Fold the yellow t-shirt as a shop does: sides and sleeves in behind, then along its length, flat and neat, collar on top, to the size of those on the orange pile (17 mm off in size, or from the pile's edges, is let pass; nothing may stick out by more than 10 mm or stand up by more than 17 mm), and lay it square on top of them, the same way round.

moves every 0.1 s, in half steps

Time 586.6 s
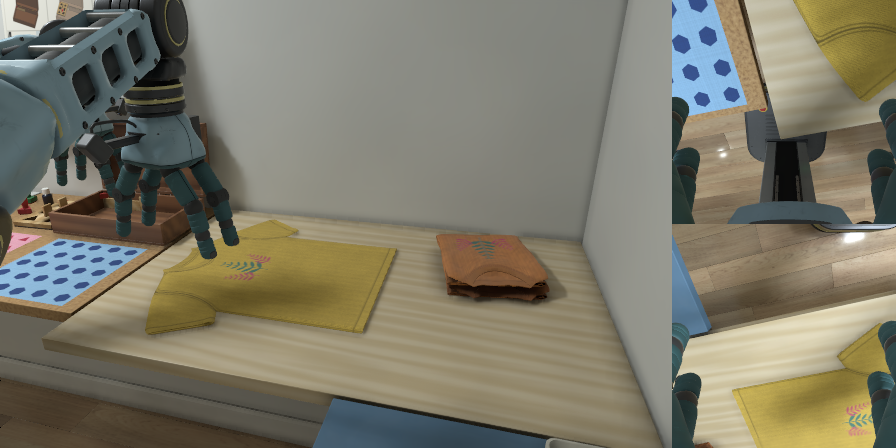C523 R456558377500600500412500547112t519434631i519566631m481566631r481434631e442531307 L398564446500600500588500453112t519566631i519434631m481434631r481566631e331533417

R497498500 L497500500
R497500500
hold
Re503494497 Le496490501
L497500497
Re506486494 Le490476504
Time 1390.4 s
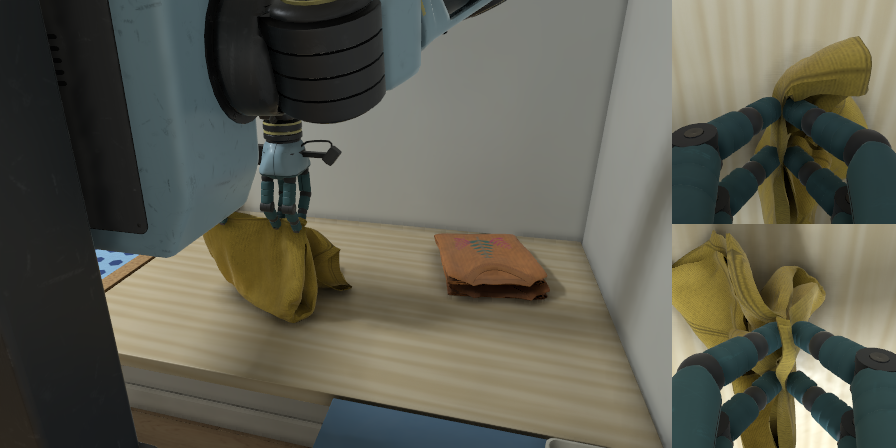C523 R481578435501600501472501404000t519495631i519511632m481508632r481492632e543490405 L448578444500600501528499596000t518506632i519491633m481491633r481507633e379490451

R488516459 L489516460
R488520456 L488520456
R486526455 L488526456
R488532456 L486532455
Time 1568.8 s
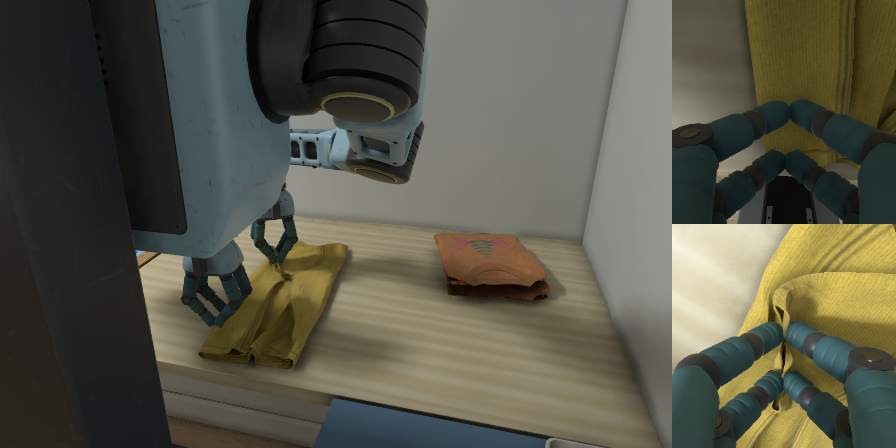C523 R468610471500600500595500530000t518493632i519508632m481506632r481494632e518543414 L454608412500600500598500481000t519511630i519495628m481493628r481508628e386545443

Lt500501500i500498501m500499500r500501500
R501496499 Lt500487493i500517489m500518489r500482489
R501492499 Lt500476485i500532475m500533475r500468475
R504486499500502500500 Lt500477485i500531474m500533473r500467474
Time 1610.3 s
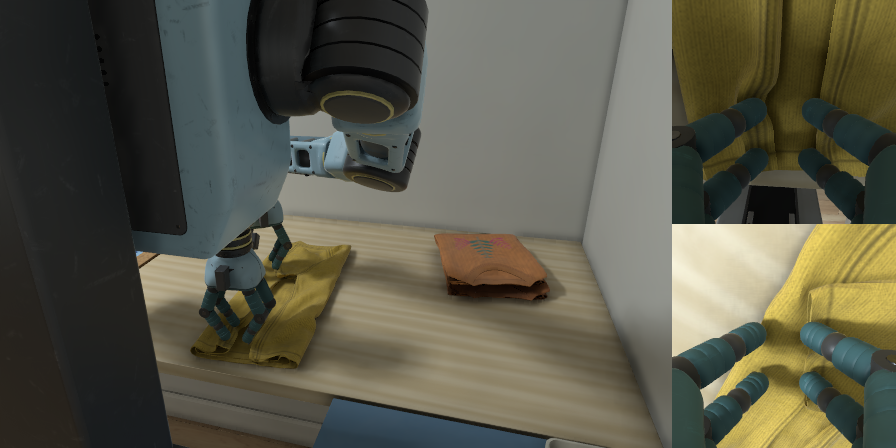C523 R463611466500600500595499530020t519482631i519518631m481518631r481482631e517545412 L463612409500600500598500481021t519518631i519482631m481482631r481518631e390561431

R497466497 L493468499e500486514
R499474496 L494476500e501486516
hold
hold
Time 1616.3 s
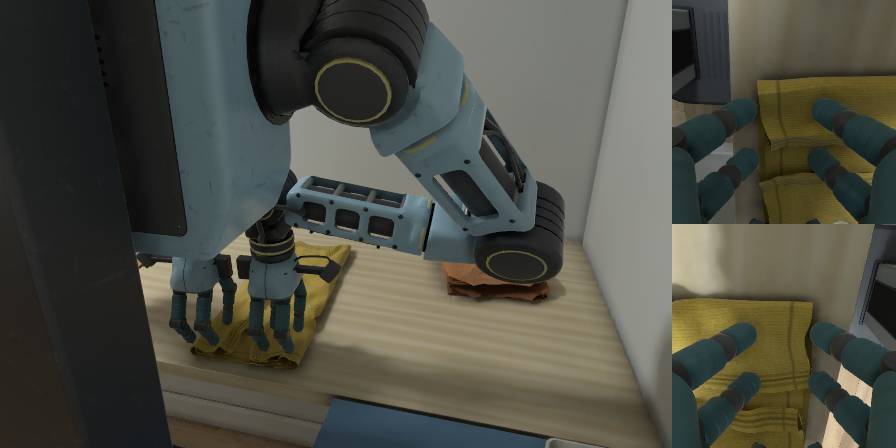C523 R480608399501600506481507402032t519476631i519524631m481524631r481476631e553559374 L452608404501600507519493598033t519524631i519476631m481476631r481524631e384556435

R497502500
hold
hold
hold
R499506496 L496506496
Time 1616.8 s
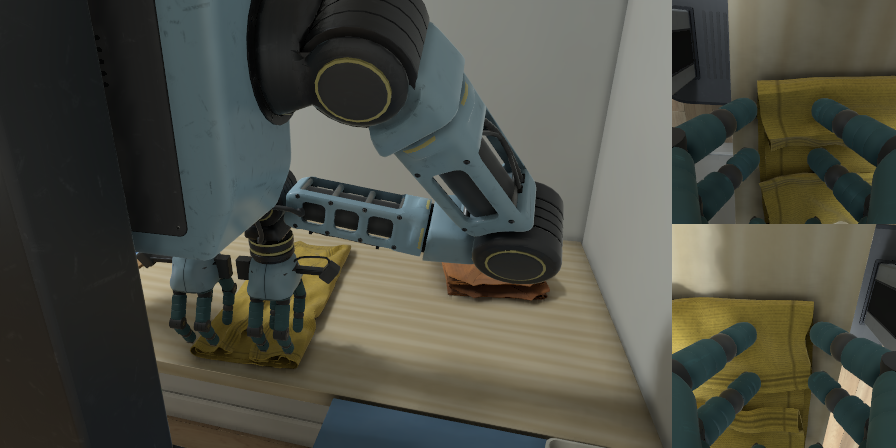C523 R480609399501600506481507402032t519476631i519524631m481524631r481476631e552559375 L452608404501600507519493598033t519524631i519476631m481476631r481524631e384556435

R497514491 L490514493
R497520491 L490520493
R500522494 L490522496
R500520497 L496520499
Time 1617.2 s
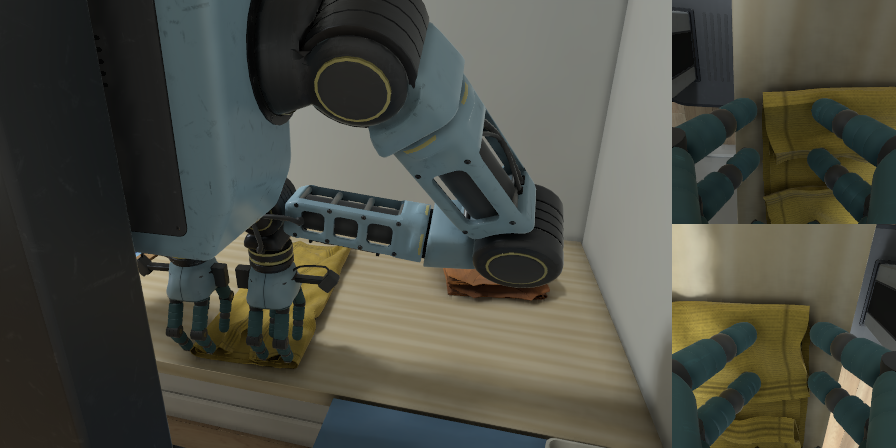C523 R480612398501600506481507402032t519476631i519524631m481524631r481476631e552559374 L451612403501600507519493598033t519524631i519476631m481476631r481524631e382556434

R500518497 L499518499
R499516499 L503516497
R499516499 L507514496
R499514499 L509512497
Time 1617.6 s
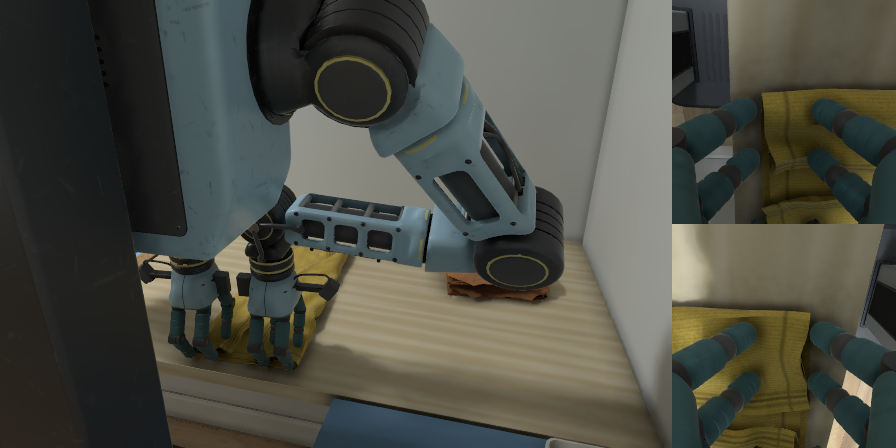C523 R480615398501600506481507402032t519476631i519524631m481524631r481476631e552560373 L451615403501600507519493598033t519524631i519476631m481476631r481524631e382557433

R499512499 L509512497
R500508500 L506510497
R500506500 L503508497
R500504497
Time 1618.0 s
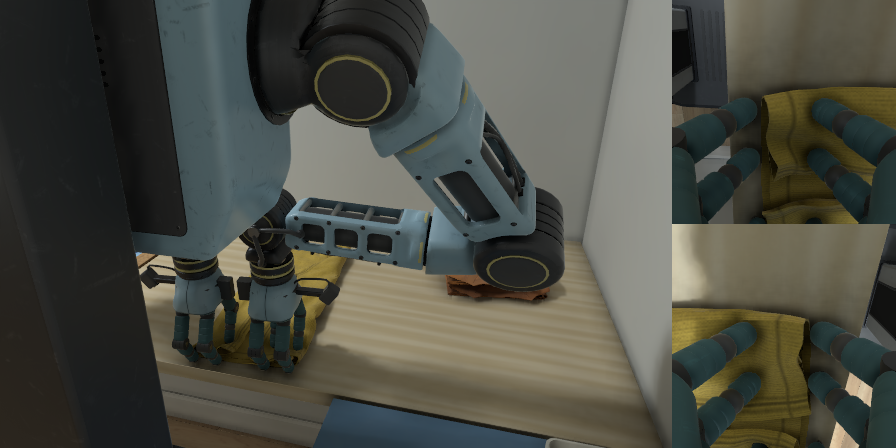C523 R480616398501600507481507402032t519476631i519524631m481524631r481476631e552560373 L452616403501600507519493598033t519524631i519476631m481476631r481524631e384558433

R500504497t500506500i500495500m500495500r500505500 L500502500t500495500i500505500m500505500r500495500
R500504500
R501504504t500506500i500495500m500495500 L501502504t500495500
R501504507t500506500i500495500m500495500r500505500 L500502506t500495500i500505500m500504500r500495500
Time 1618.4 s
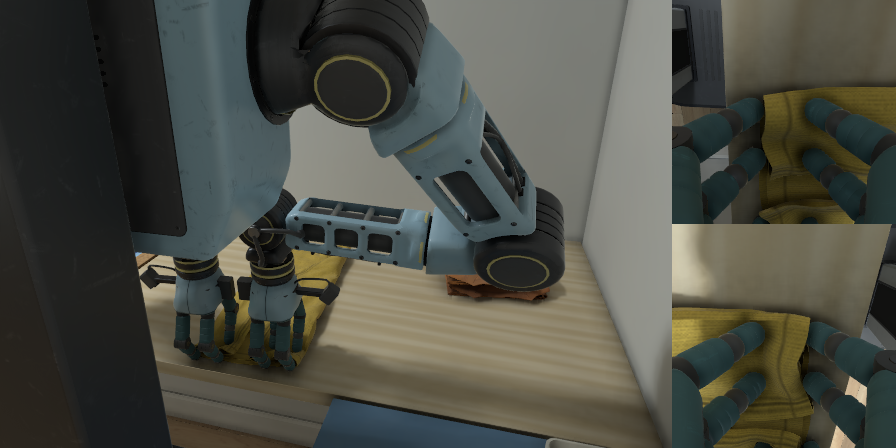C523 R480616399501600507481507402022t519481631i519519631m481520631r481480631e552560373 L453616403501600507519493598023t519520631i519480631m481480631r481520631e384558433

R501504507t500506500i500495500m500495500r500505500 L500502506t500495500i500505500m500504500r500495500
R503504506t500506500i500495500m500495500r500504500 L500502506t500495500i500505500m500504500r500495500
R501504504t500506499i500495500m500495500r500504500 L500502506t500495500i500505500m500505500r500495500
R501504504t500506500i500495500m500495500r500504501 L500502506t500495500i500505500r500495500
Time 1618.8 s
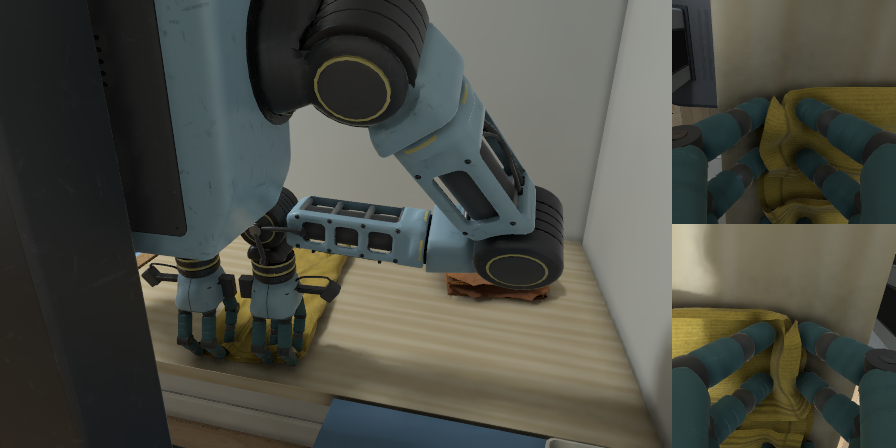C523 R480616400501600507481507402009t518488631i519514631m481515631r481485631e552560373 L453616405501600507519493598012t519514631i519486631m481484631r481515631e383557433

R501504504t500506500i500495500m500495500r500504501 L500502506t500495500i500505500m500505500r500495500
R501504504t500505500i500495500m500494500r500504500 L501502504t500495500i500505500m500505500r500495500
Rt500506500i500495500m500494500r500505500 L501502504t500494500i500505500m500505500r500495500
R500504503t500506500i500494500m500494500r500505500 L500502503t500494500i500505500m500505500r500495500
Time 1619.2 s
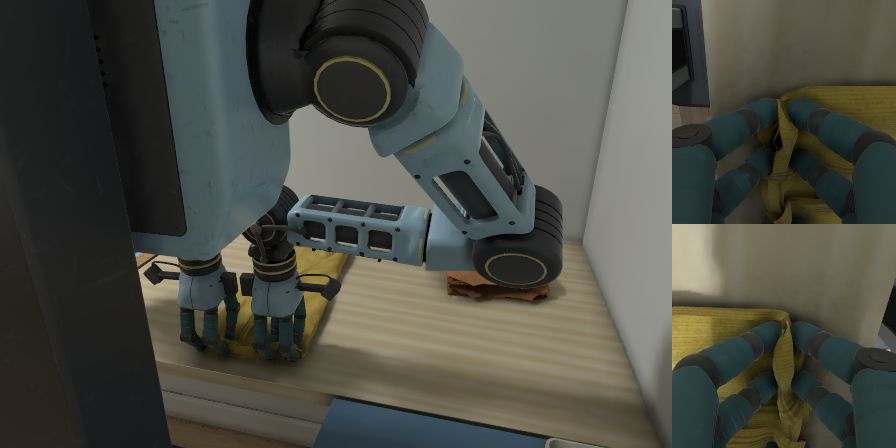C523 R480616401501600507481507402002t518493632i519510632m481512632r481489631e552559374 L453616406501600507519493598003t519509632i519490632m481488632r481511631e383557434

Rt500501499i500494499m500493499 Lt500494500i500506500m500506500r500495500
R501506501i500495499m500492499r500506500 L499502501t500498499i500507499m500506499r500495500
R501506501i500497498m500496498r500504499 Li500506499m500507499r500494500
Rt500515494i500481490m500479489r500518491 L500504500500500500500i500503498m500508499r500493499
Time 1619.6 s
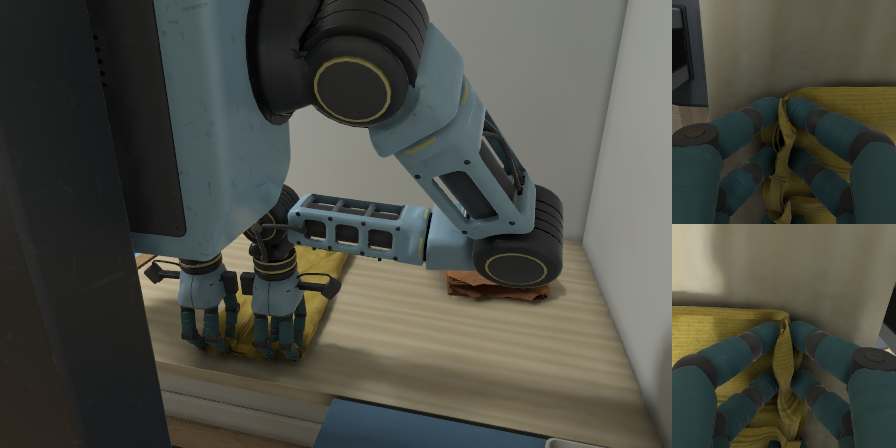C523 R480616401501600507481507402001t518492632i519509632m481511633r481490632e552559374 L453616406501600507519493598001t519509632i519491633m481490632r481509632e383557434

Rt500525486i500466477m500464476r500533478 Li500504498m500504499r500497499
Rt500532478i500457464m500455463r500541466 Lt500486493i500521489m500520489r500480489
L499504499t500476486i500536476m500535476r500466476
Rm500457464 Lt500469479i500544463m500543463r500457463
Lr500458464
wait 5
R500500497 L499500499
R500496497 L499494499
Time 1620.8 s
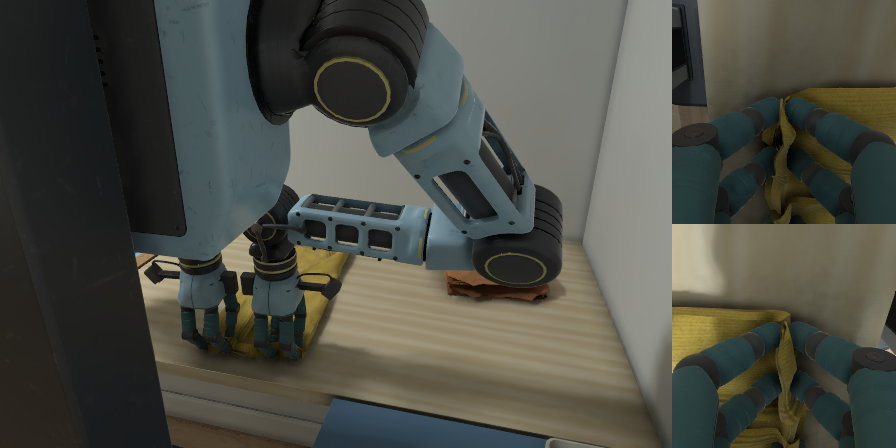C523 R480616402501600507481507402000t518493631i519508632m481509632r481492631e552559374 L453616406502600507519493598000t519508631i519492632m481492632r481508632e383557434

R501490499 L499488499499500501500
R500484500497500500500 L500484500496500501500
R500478503494500500500 L500478503496500501500
R499472504493500501500 L500474503496500501500
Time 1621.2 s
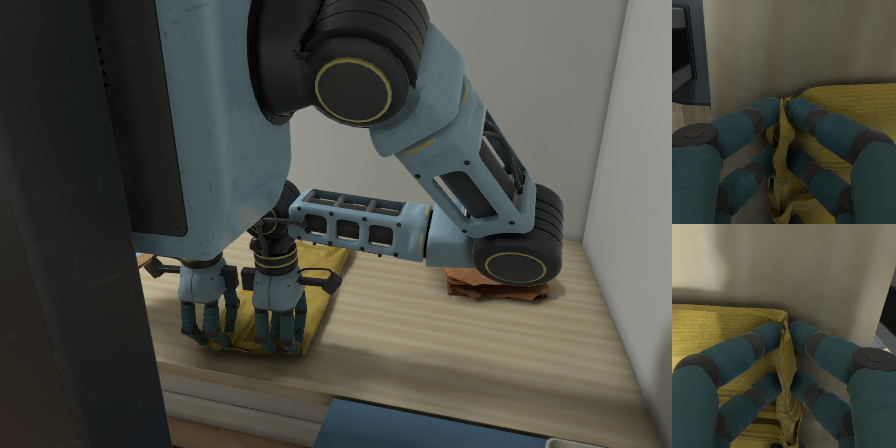C523 R481614402501600505481505402000t518493631i519509632m481509632r481492631e552559374 L453614406501600505519495598000t519508631i519492632m481492632r481508632e383556434

R500470506 L500470506496500501500
R500468506494500500500 L500468506493500501500
R501468507494500500500 L501468507
R500470508494500500500 L501470507494500500500
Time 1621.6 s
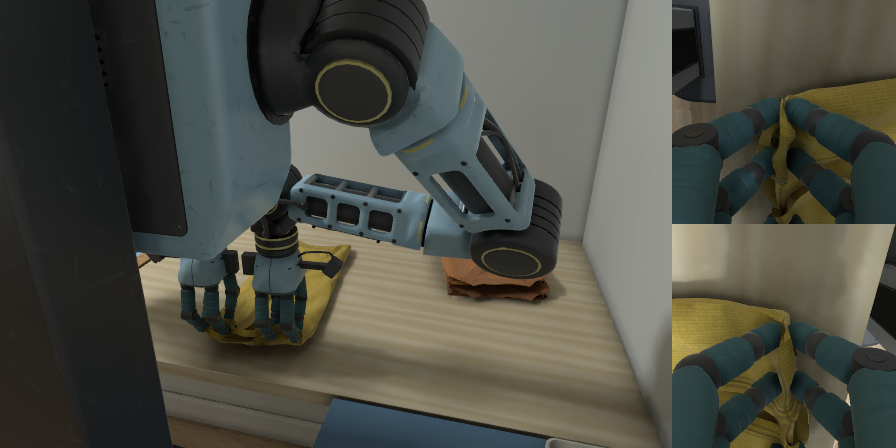C523 R481609403501600502481502402000t518493631i519509632m481509632r481492631e552558376 L453608408500600502519498598000t519508631i519492632m481492632r481508632e383555436

R501480507496500501500 L501480507
R500490503
hold
hold
hold
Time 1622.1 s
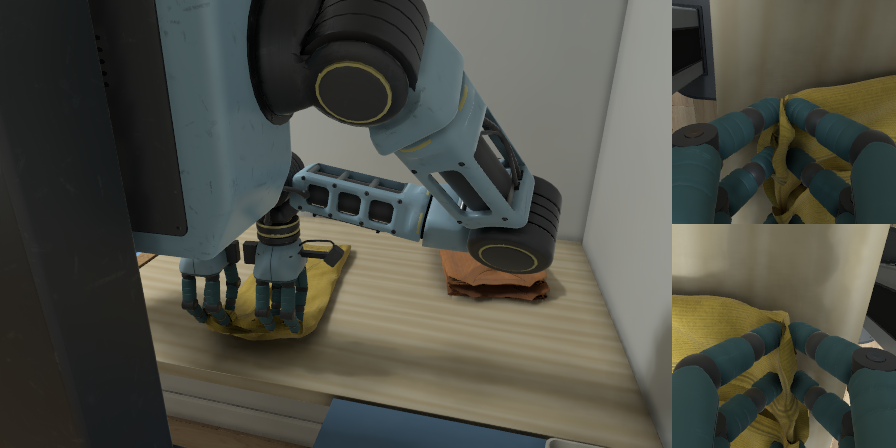C523 R481606404500600500481500402000t518493631i519509632m481509632r481492630e552558378 L454606409500600500519500598000t519508631i519492632m481492632r481508632e383554437

R500494503 L499494501
R501488507 L500490506
R501480513 L501482513
R501476516 L503478517
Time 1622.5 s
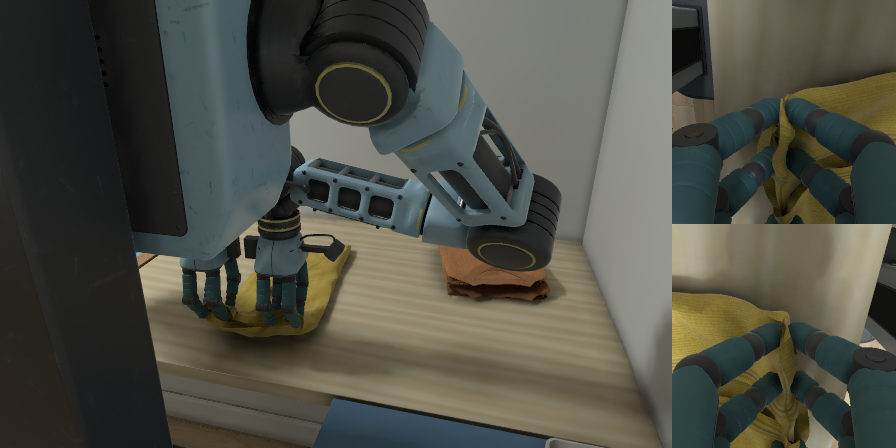C523 R481604405500600500481500402000t518493631i519509632m481509632r481492630e552557378 L454604410500600500519500598000t519508631i519492632m481492632r481508632e383553437

R503472520 L504472521
R504468524 L504468524
R504466530e504478530 L505464528
R505464534e507468538 L505464531
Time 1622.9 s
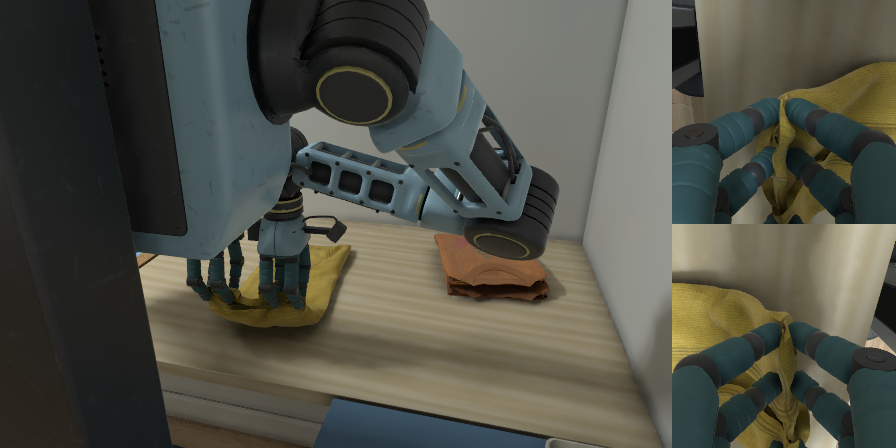C523 R482599409500600500481500402000t518493631i519509632m481509632r481492630e552555382 L455599414500600500519500598000t519508631i519492632m481492632r481508632e383551439

R505464534e505468537 L505464534
R505466531 L505468534
R505472528 L504472530
R504476524e503480523 L504476524
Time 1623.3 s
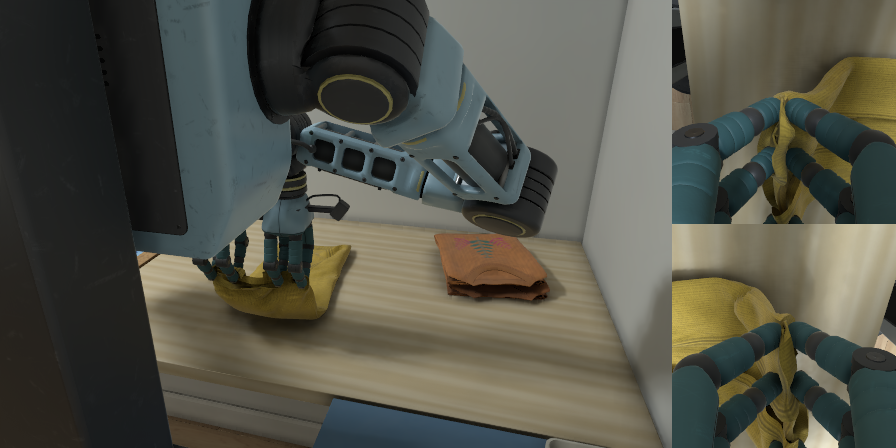C523 R483593416500600500481500402000t518493631i519509632m481509632r481492630e553551387 L456593420500600500519500598000t519508631i519492632m481492632r481508632e383548441

R503482520e504476521 L503480520
R501486516500502500500e505476520 L503484517501502501500
R501492510
hold
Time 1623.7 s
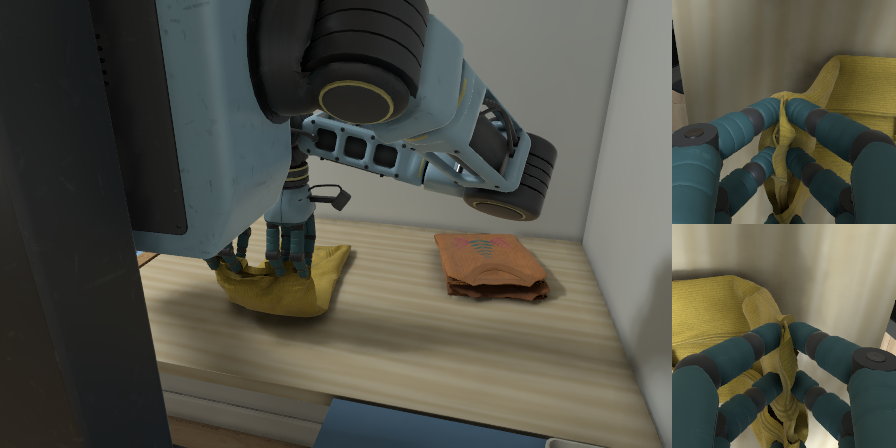C523 R484591419500600499481499402000t518493631i519509632m481509632r481493630e554547390 L456590423500600501520499598000t519508631i519492632m481492632r481508632e384546442

L500498500500500500500
L500500497
R500498497
hold
hold
hold
hold
hold
hold
hold
hold
hold
Rr500539468
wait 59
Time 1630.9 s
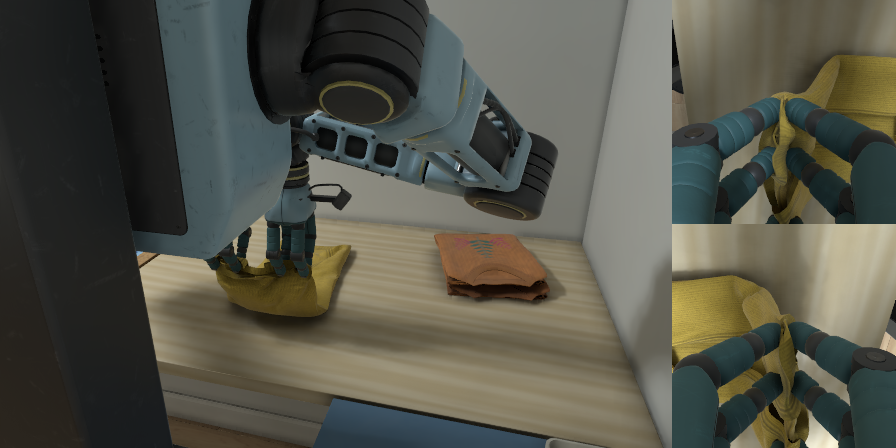C523 R484591419500600500481500402000t518493631i519508632m481509632r481493630e554547390 L457590423500600500520500598000t519508631i519492632m481492632r481508632e384546442

B506501499
B518502498
B532503497
R500502508 B542504497
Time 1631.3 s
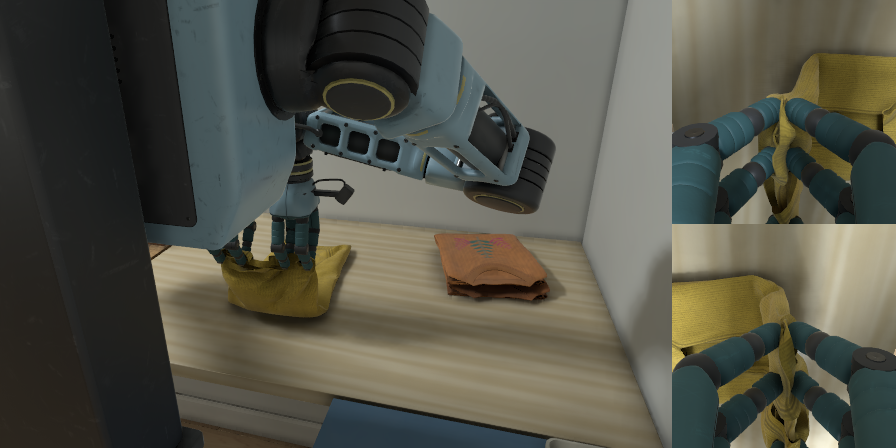C523 R485590424500600500480500402000t518493631i519508632m481509632r481493630e555547396 L458590428500600501520499598000t519508631i519492632m481492632r481508632e385546449

L501502510 B546505496
B544505496
B537504497
B524503498
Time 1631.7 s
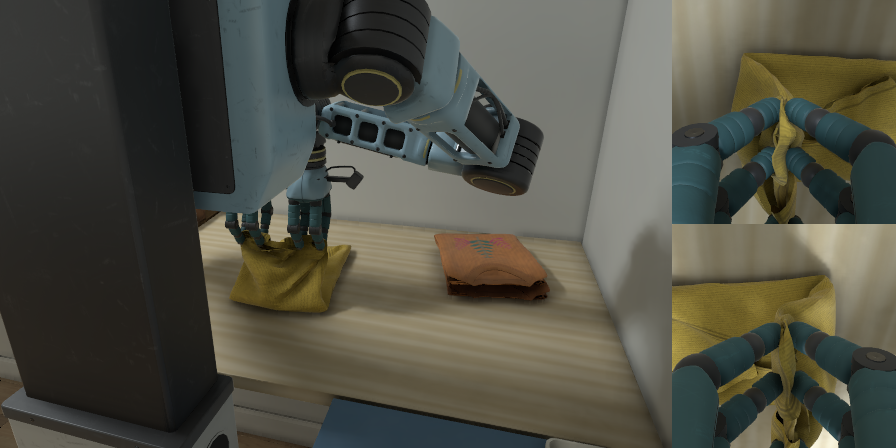C523 R489591445500600499479499402000t518493631i519508632m481509632r481493630e558547413 L462591450500600500521500598000t519508631i519492632m481492632r481508632e389546468

B510501499
hold
hold
hold
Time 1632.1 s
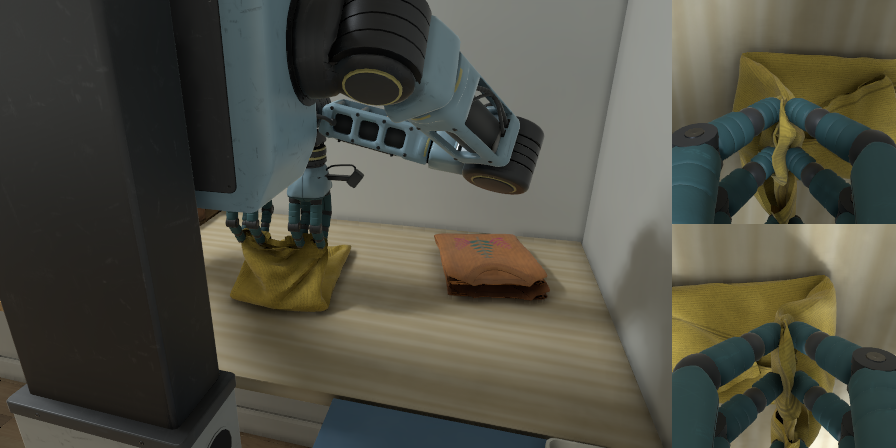C523 R489590444500600500479500402000t518493631i519508632m481509632r481493630e559547415 L462590449500600501522499598000t519508631i519492632m481492632r481508632e390546470

R500502506500500500500
hold
hold
R499498496
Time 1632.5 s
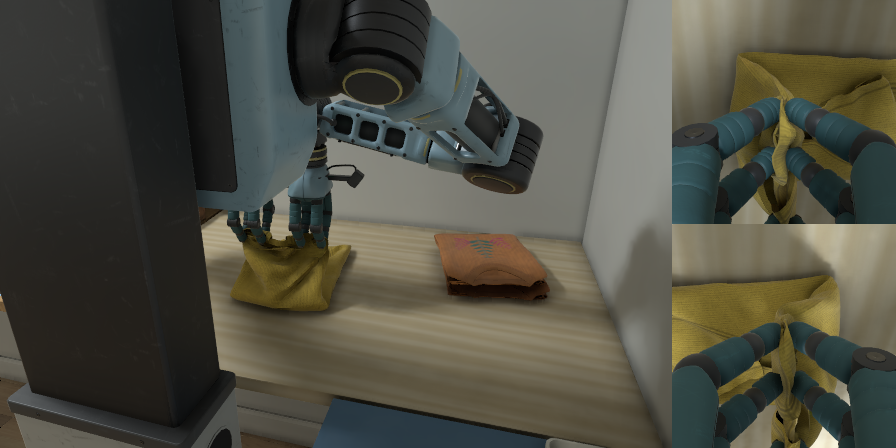C523 R489591445500600500479500402000t518493631i519508632m481509632r481493630e559547415 L462590450500600500522500598000t519508631i519492632m481492632r481508632e390546470

hold
hold
hold
hold
